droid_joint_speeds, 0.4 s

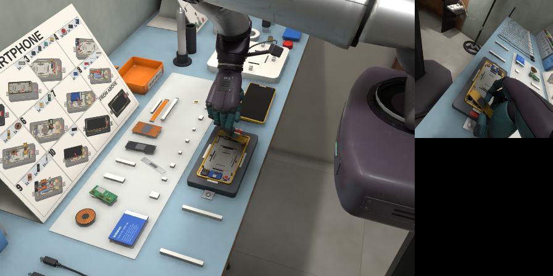R joints 2 82 -51 91 -103 -85 6, 381 -182 34, -12 -6 -99, -2 100 -6, 12, tips 17 28 107, 17 66 108, 7 44 74, -10 40 66, -21 39 59. Torso joints 856. Camera 189 556 674, 25 -71 -66, -94 -34 1

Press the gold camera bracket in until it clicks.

[0.06, -0.02, 0.05, 0.06, 0.12, -0.02, 0.18, 0.89, 0.000, 0.005, -0.001, 0.000, -0.003, -0.001, 0.000, 0.000, 0.000, 0.000, 0.000, 0.000, 0.000, 0.000, 0.000, 0.000]
